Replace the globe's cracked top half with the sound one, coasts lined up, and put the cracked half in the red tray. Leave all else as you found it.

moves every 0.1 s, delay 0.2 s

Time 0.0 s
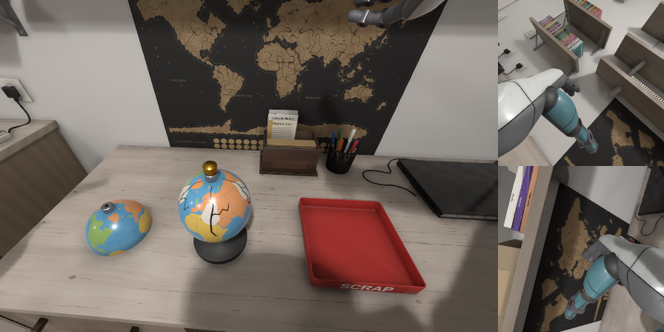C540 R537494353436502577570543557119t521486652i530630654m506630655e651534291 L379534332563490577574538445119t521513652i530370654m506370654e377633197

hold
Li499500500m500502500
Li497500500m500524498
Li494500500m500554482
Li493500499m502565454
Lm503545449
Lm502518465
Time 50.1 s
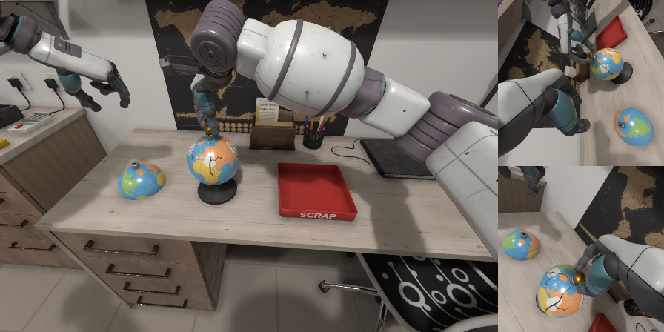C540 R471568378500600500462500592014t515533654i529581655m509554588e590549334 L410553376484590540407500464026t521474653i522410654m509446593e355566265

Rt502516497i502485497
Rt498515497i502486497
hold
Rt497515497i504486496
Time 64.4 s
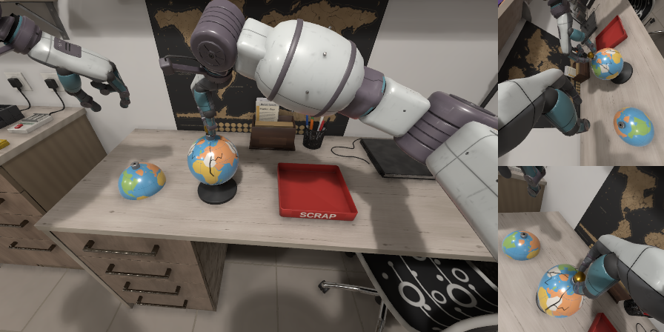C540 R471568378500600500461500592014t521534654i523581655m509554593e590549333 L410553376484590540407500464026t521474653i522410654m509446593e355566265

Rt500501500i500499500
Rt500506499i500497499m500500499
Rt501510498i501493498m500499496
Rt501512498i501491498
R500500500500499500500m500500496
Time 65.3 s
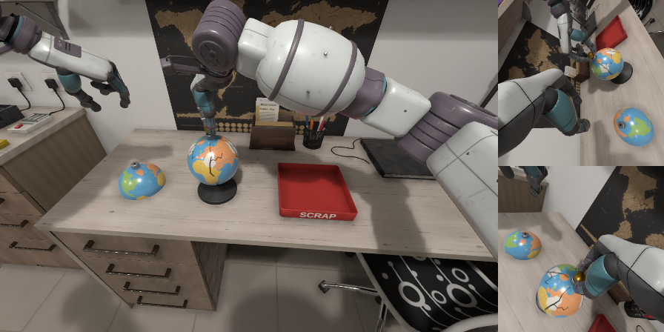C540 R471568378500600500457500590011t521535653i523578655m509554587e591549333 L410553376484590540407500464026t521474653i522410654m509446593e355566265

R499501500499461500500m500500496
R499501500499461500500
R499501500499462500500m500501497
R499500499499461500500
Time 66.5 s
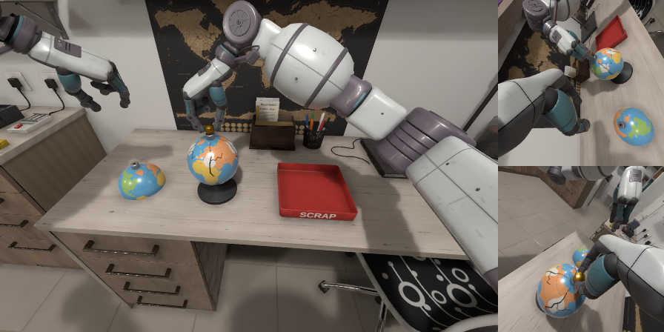C540 R470568378500600502402500481012t520534653i524577654m509556578e584556334 L410553376484590540407500464026t521474653i522410654m509446593e355566265

hold
hold
R500495500
R500489500
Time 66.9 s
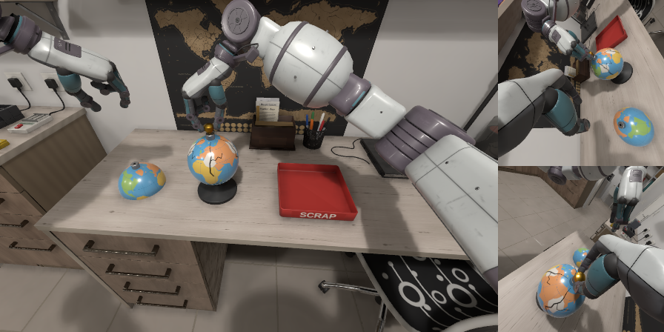C540 R470567378500600502402501481012t521535653i524578655m509556578e584556334 L410553376484590540407500464026t521474653i522410654m509446593e355566265

R502482500501501500500
R505479499501503501500
R512481499501506502500
R520488500502509502500
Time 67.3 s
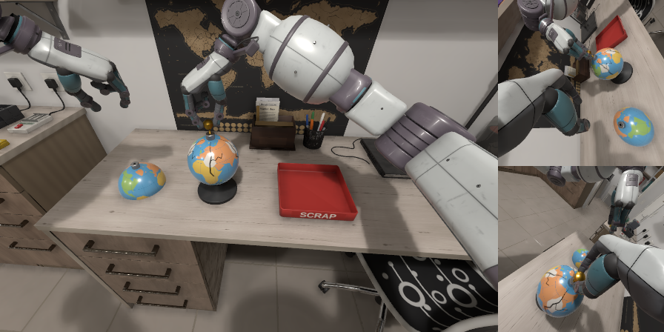C540 R470563378501600503402501481012t521535653i524578655m509556578e583554335 L410553376484590540407500464026t521474653i522410654m509446593e355566265

R528495500502513503500e536500489
R533499499503516504500
R536500499503518504500
R536501499503518505500
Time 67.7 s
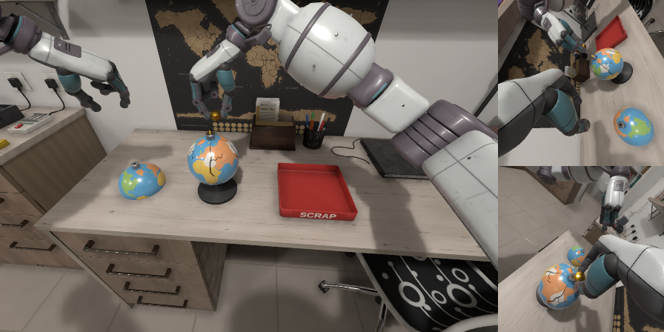C540 R477558378498600505400498494012t521535653i524578655m509556578e593553332 L410553376484590540407500464026t521474653i522410654m509446593e355566265

R536501499503518505500
R537502499503518504500
R537501499503519504500e542501474
R537502499503519504500e540500473
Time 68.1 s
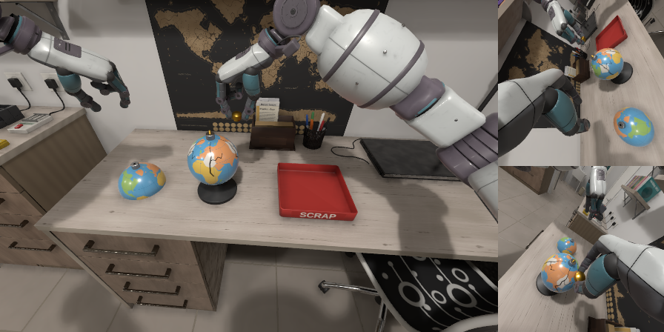C540 R492558378494599511402491520012t521535653i524578655m509556578e612556324 L410553376484590540407500464026t521474653i522410654m509446593e355566265

R537502499503518504500e538500472
R537504499503518504500e536501471 L501500500
R538505499504518504500e537501468 L505500500
R540507499504518504500 L511500499
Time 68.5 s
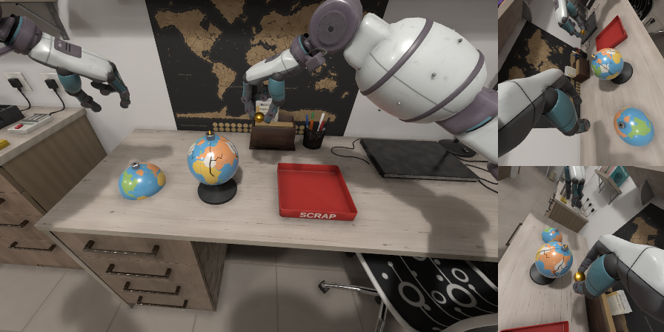C540 R508559378491598517412484545012t521535653i524578655m509556578e629556312 L410554376484590540407500464026t521474653i522410654m509446593e355566265

R543509499503518504500 L521499497
R546512499503518504500 L532497496
R548516499503518504500 L542497495
R549519499504518504500 L549497494
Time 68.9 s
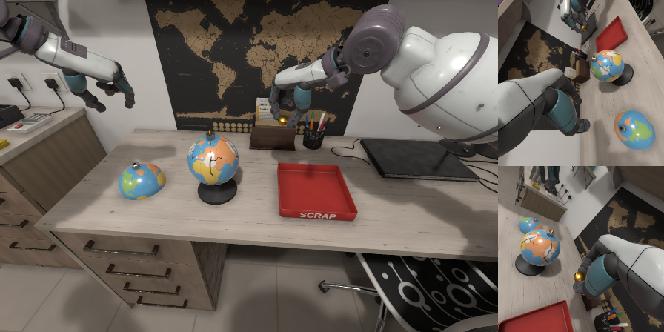C540 R525562378491597524428476566012t522535653i524578655m509556578e644557298 L414553376484590540407500464026t521474653i522410654m509446593e356567267

R550522500503518504500 L551498494e514498518
R549524499503517503500 L552497494
R549526499503515503500 L551497494
R548528499503514503500 L551499494
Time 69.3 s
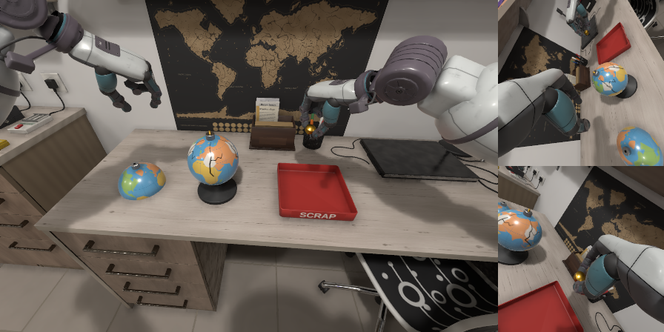C540 R546570379492595531450469581012t522535653i524578655m509556578e657556280 L434552373484590540407500463026t521474653i522410654m509446593e361567274

R547529500502513503500 L551501495
R546530500502512502500 L551502496
R546531500502511502500 L545506498
R545533499502510502500 L537511500
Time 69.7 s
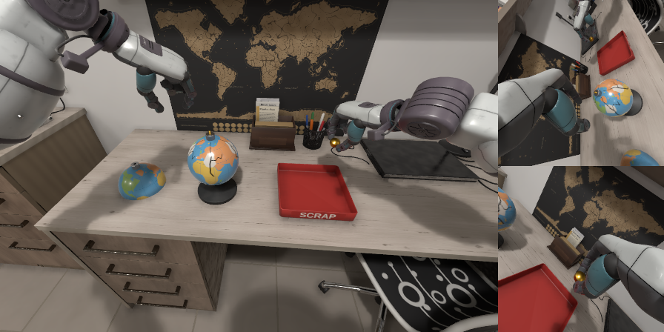C540 R566581379494593536469464588012t522535653i524578655m509556578e667550263 L455552371484590540407500463026t521474653i522410654m509446593e370566283

R544533499502510502500 L525515502
R543532499502510502500 L514517504
R542531500502510502500 L506515504
R540529500502509502500 L501511503
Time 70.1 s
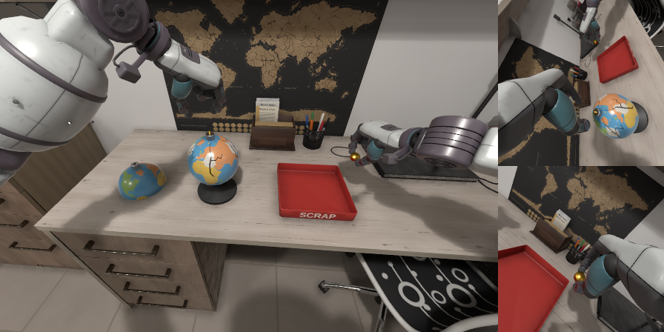C540 R585595379497592539484461591012t522535653i524578655m509556578e671543251 L471556371484590540407499463026t521474653i522410654m509446593e378568290

R534525500501507501500t503510497 L499505502
R527519500501506500500
R517513500501504500500
R511508499500503500500
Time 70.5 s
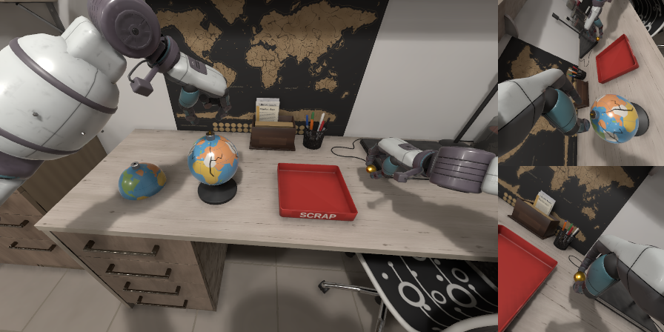C540 R602607379499591541497459591012t522535653i524578655m509556578e673537245 L473560372484590540407500464026t521474653i522410654m509446593e379571290

R505503500
R502500500500501500500
R500500500
hold
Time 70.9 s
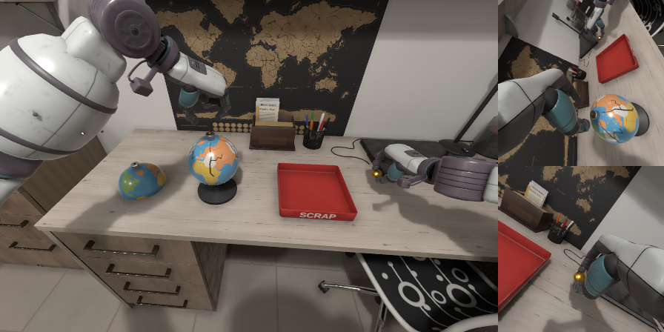C540 R607611379501591542501458591012t523535653i524578655m509556578e673537244 L473560372484590540407500464026t521474653i522410654m509446593e379571290

hold
hold
L501505501
L501511502t500497500i500501500
L502520505i500500501
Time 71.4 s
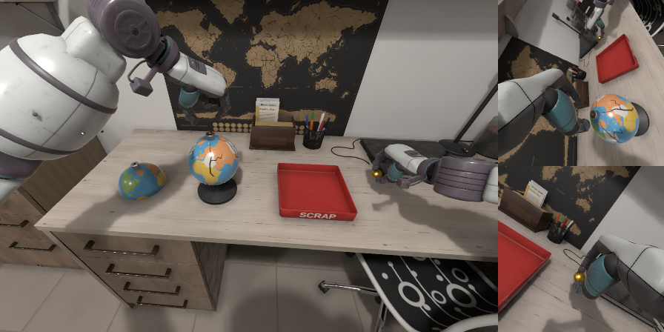C540 R607611379501591542501458591012t523535653i524578655m509556578e673537244 L473560372484590540407500464026t521474653i522410654m509446593e379571290

L502525507t501493499i501504500m500500499e498511495
L501525507t500499500i500501500m500500501
L498520506i500502500m500500501
L498514505i500501500
